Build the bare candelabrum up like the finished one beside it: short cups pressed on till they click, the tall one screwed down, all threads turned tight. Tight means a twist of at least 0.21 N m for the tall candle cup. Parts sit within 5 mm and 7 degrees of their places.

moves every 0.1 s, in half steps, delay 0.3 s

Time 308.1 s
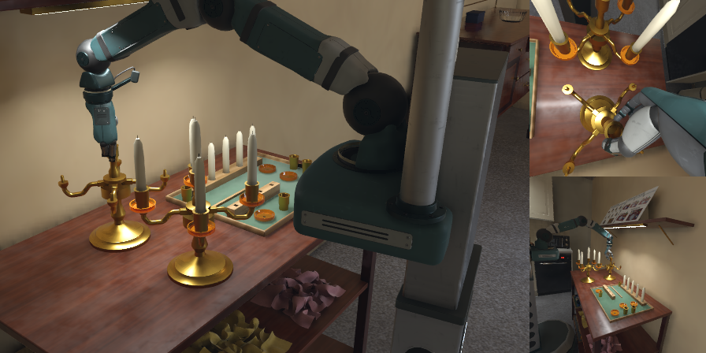C524 R409627572501580560499560420022t514521624i516570625m507544568e481538528

R491500508500608500500
R494502509500610502500
R496502511500610502500m500501498
R498502513500608500500
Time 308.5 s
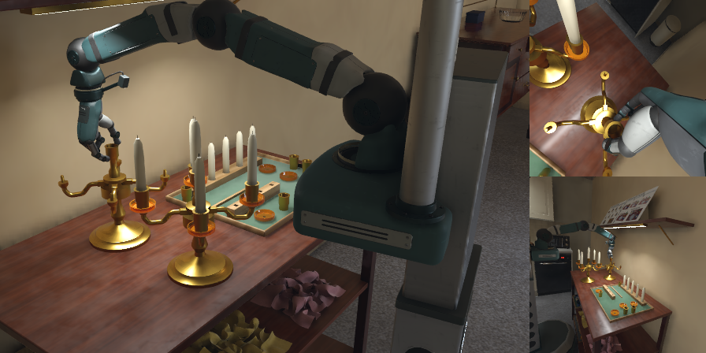C524 R409627572538580546450560438021t514521624i515571625m507544565e478546530

R500502512500608500500
R503502514500610500500
R507502513500612500500
R509502513500612500500t504510498
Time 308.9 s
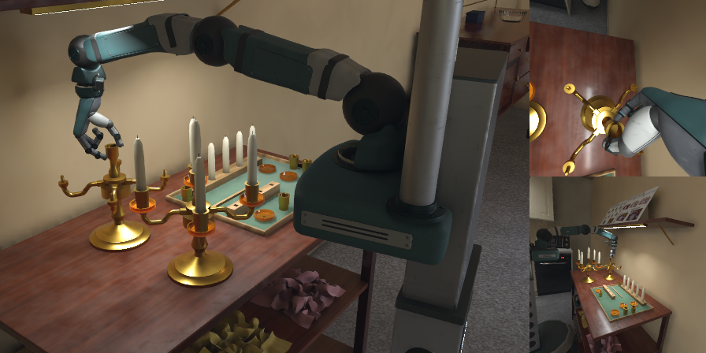C524 R408627573560580505421560493021t514521624i516571625m507545563e477554534

R513502512500610500500
R514502509500610500500
R515502505500608500500
R516502501500606498500
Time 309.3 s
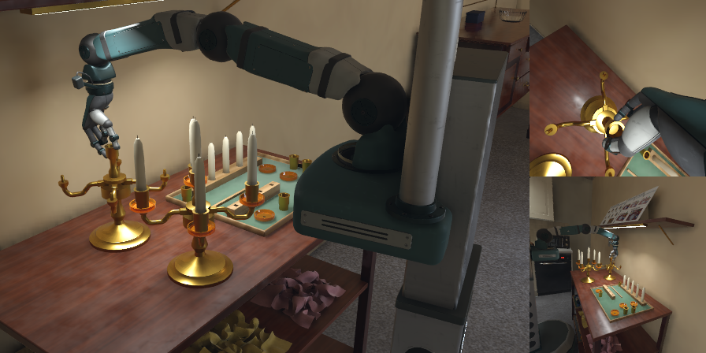C524 R408627573545580460440560553021t515522624i516571625m507545563e479553536

R516502499500606498500
R516502497500604498500
R515502493500604498500
R514502491500602498500t500509499
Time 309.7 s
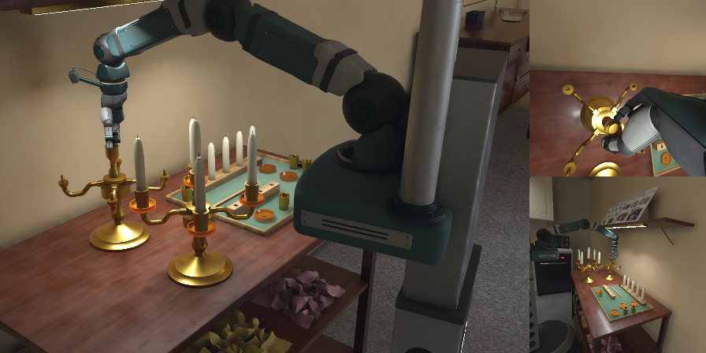C524 R409627574503580440495560580021t517522624i516572625m507545563e484543537

R512502489500600500500
R510502488500600500500
R507502486500598498500
R505502487500580498500
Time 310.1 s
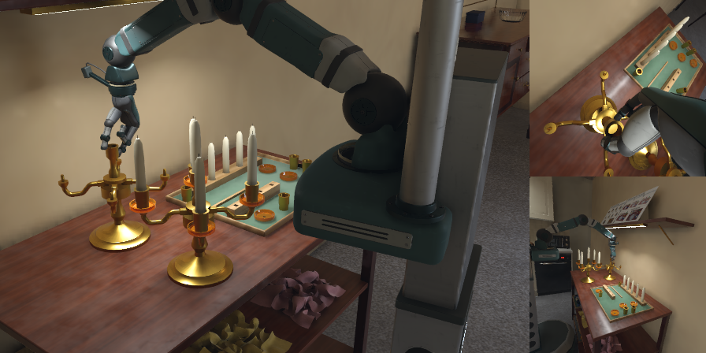C524 R410627574461580454551560562021t517522624i516572625m507545563e487534535

R502502489500560498500t500508499i500492499
R500502492500534498500t500503500i500497500
Rt501499500i500501500
Rt501497500i500503500
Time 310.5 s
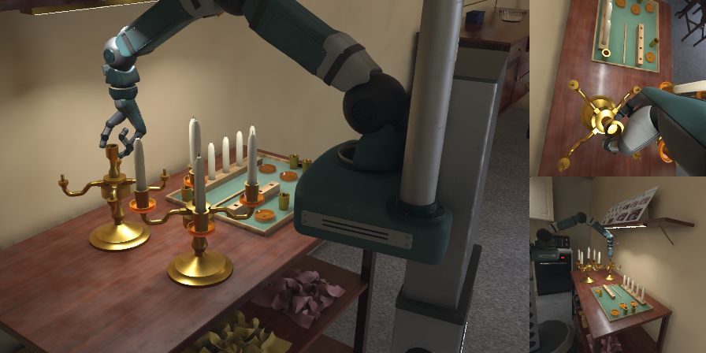C524 R410627573441580488578560515022t516522625i516571625m507545563e488529531

Rt501495500i500505500
Rt500495500i500505500m500499504
Rm500500506
Rt499499500i499501500m500500506
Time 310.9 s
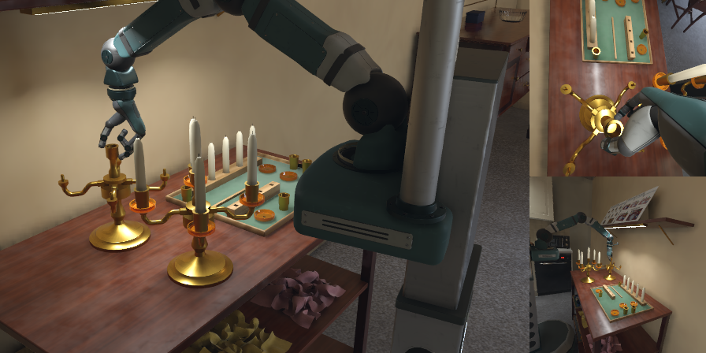C524 R410628573441580491579560511025t516519625i516574625m507545563e488529531

Rm500500506
Rm500499505
hold
Rm500500502
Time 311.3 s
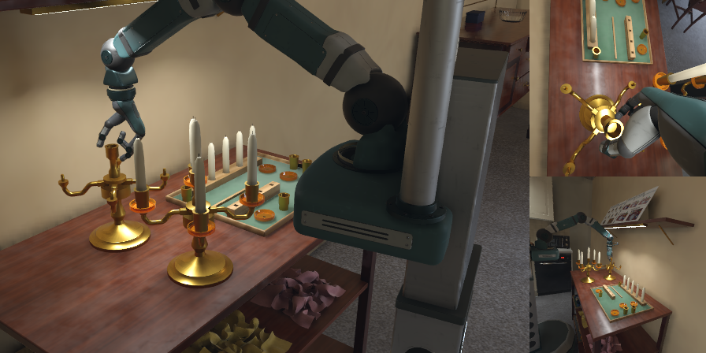C524 R410628573441580491579560511031t516515625i515578625m507544570e488529531

hold
R500498500500500502500
R502490500506494509500
R502480500509486516500
R504472501512482520500
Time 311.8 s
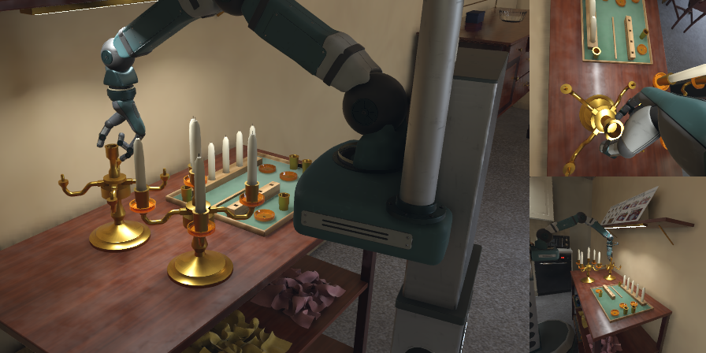C524 R410628573440580492579560511030t515516625i515578625m507544574e488529531

R504472501515482522500
R502472502517482521500
R504472501516482519500
R515470513513482512500
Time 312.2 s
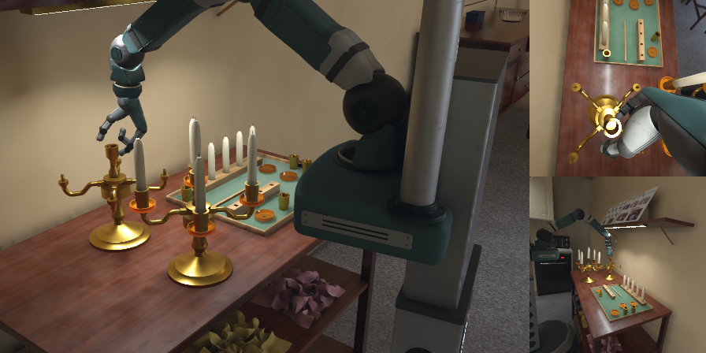C524 R410623573432573491570567524030t515516625i515578625m507544574e492523529

R532472528511480504500t500495500i501503500
R559490547516470499500t500491500i501509500
R584512560522460498500i500509500
R597530566527454494500
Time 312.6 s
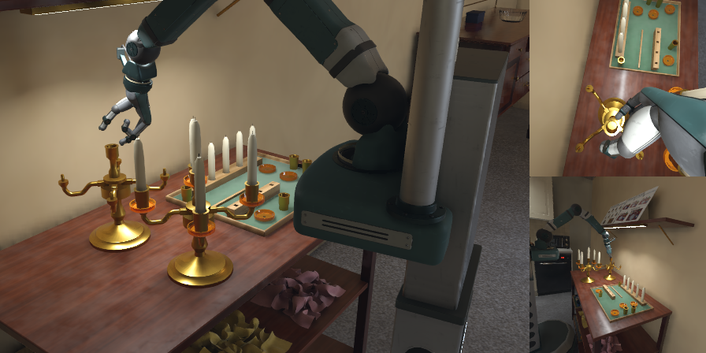C524 R413616576426567488557571542032t515515625i515579626m507544574e500514527

R602540561529452492500
R605548554531450490500
R608552549532450487500
R609556545532452485500
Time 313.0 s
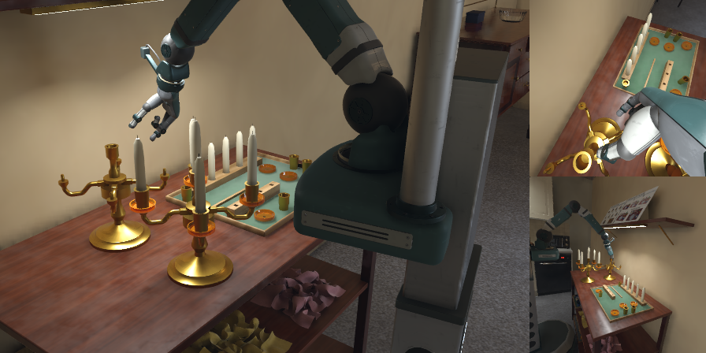C524 R430620586433571479544561566043t515507625i515587626m507544574e506511530

R608560537531454483500
R606562531531454481500
R607564525530454478500
R608566519530456476500
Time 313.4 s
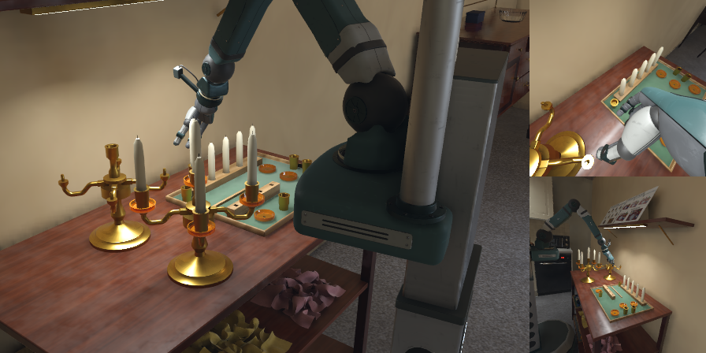C524 R453632595449582475520540590044t516507625i515587626m507544574e513511537

R607570513530458476500
R604574507529460474500
R601576504527462472500
R594578499525466474500
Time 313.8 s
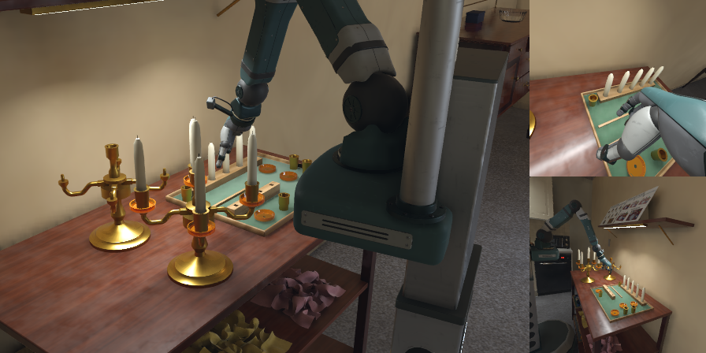C524 R479648600474595483490515598044t515507625i515587626m507544574e519516548

R583580495521472475500
R558568494515480483500
R534552495508488490500
R516530497503496495500
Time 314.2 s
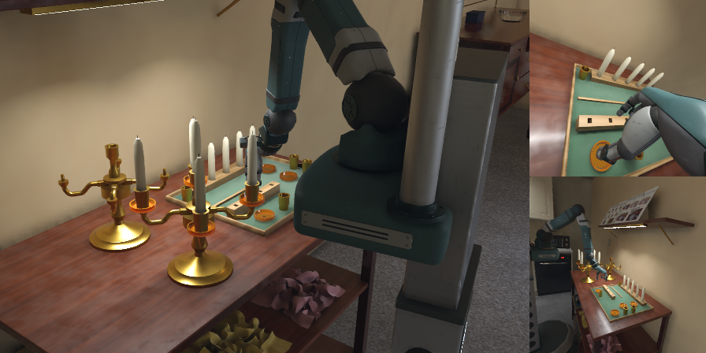C524 R499665600495600497467501594044t515507625i515588626m507544574e522526559

hold
R502500502
hold
hold
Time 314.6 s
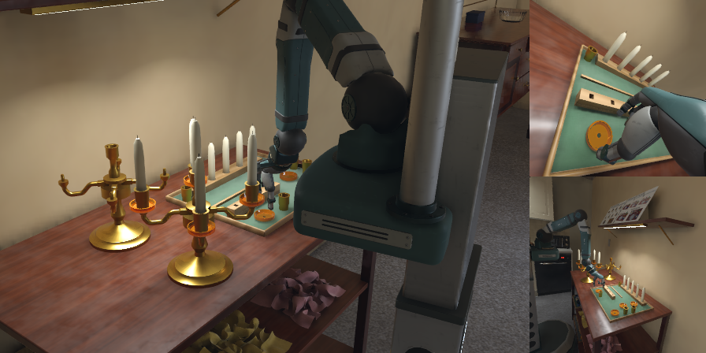C524 R504672599500600500462500593044t515507625i515588626m507544574e522532563

hold
R498518500
R498534500500498500500
R498540502
R498538500
R500534500
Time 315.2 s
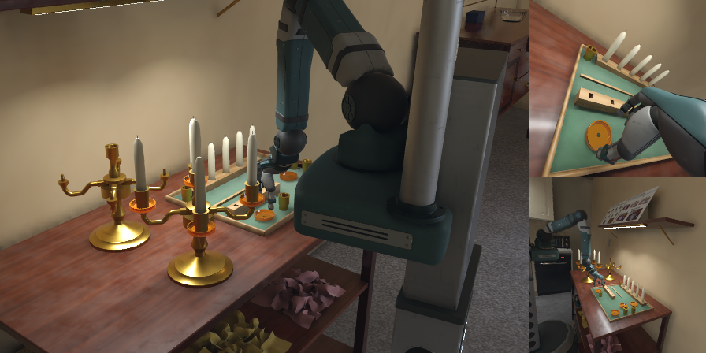C524 R504675600500600500462500593044t515507625i515588626m507544574e522536565

R500526500500500500500
R500516500
hold
hold
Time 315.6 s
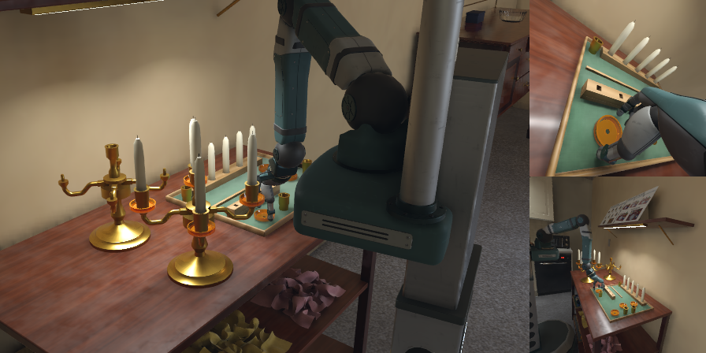C524 R503682600500600500462500592044t515507625i515588626m507544574e521541567

Rt500503500i500496500
hold
Ri500496500
Rt500502500i500495500
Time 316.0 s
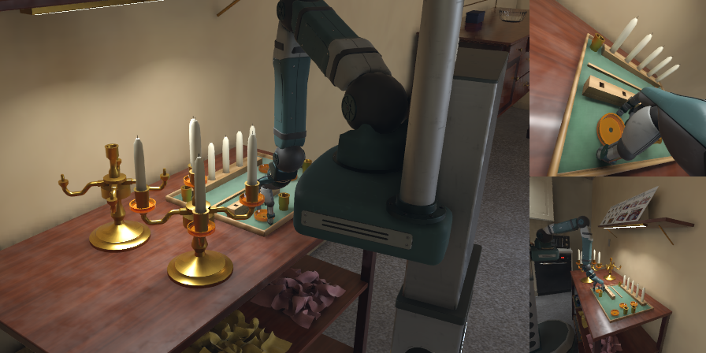C524 R503684600500600500462500592043t515507625i515587626m507544574e520543568

Rt500502500i500495500
Rt500502500i500495500
Rt500503500i500495500
Rt500499500i500499500
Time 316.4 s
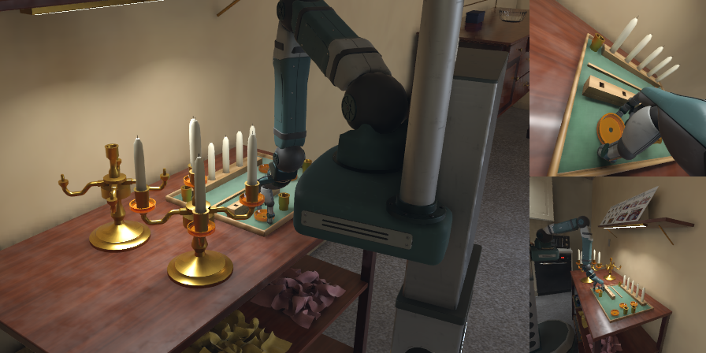C524 R503684600500600500462500592037t515510625i515581626m507544574e520543568

Rt500504499i501495499m500500499
Rt500510499i501490499m500500497
Rt500513499i501488498
Rm500500497
Rt501515499i501486498m500500497
Rm500500497
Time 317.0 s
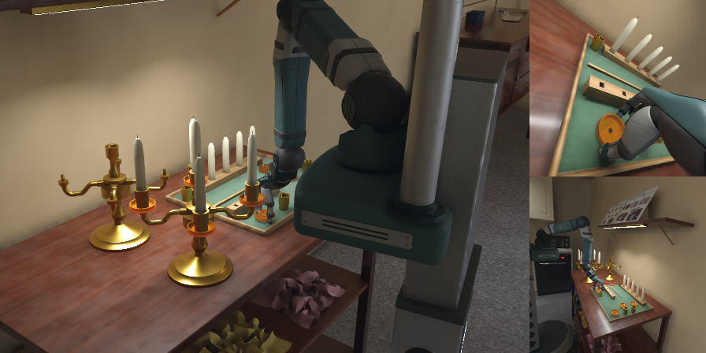C524 R503684600500600500462500592035t515511624i515577625m507544571e520543568

Rm500500497
R500496500m500500497
R500478502
R495458505m500500497
R475436517500496500500
